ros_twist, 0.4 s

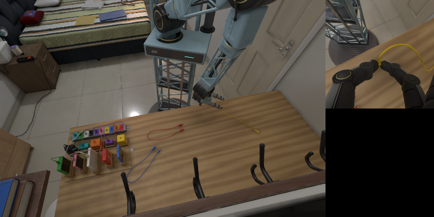R 189 271 172, -49 4 -87, 3 100 3, 1, tips 0 -14 175, 30 126 156, 0 11 178, -30 126 155. Camera 904 252 1016, -54 -21 -81, -31 95 -4

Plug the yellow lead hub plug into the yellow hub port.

twist: {linear: {x: 0.066, y: -0.273, z: 0.012}, angular: {x: 0.00, y: 0.39, z: -0.12}}
gripper: {position: 0.000}
thumb: {thumb_x: 0.000, thumb_y: 0.000, thumb_z: 0.000}
index: {index_x: 0.000, index_y: 0.000, index_z: 0.000}
middle: {middle_x: 0.000, middle_y: 0.000, middle_z: 0.000}
ring: {ring_x: 0.000, ring_y: 0.000, ring_z: 0.000}
